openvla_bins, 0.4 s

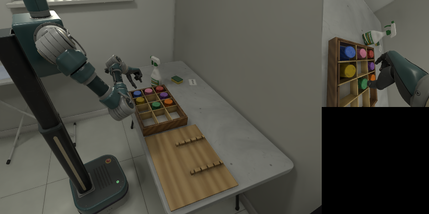R -151 -155 1151, 45 78 44, 36 -60 71, 39, tips 15 10 125, 15 84 126, 6 44 74, -10 40 66, -21 39 60. Base. Camera 815, 0 -78 -63

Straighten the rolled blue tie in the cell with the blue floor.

116 134 175 128 129 130 110 128 128 128 128 128 128 128 128 128 128 128 128 128 128 128 128 128 128
